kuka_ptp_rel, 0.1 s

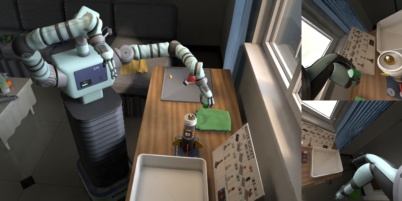R joints 149 49 -91 90 -103 105 -142, 405 -10 644, 0 0 -100, 100 0 0, 81, tips 13 -10 103, 18 89 104, 3 90 105. L joints 50 85 -38 92 93 -74 51, 541 455 328, -1 1 -100, -99 -13 1, 25, tips 12 -21 104, 18 -58 105, 3 -60 105. Torso joints 293. Base. Camera 1295 -353 1242, -66 40 -63, 54 84 -2

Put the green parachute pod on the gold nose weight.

L: PTP_REL {A1 0.82, A2 -1.22, A3 -0.11, A4 1.94, A5 0.20, A6 -0.47, A7 -0.84}
L: GRIP(9.9)
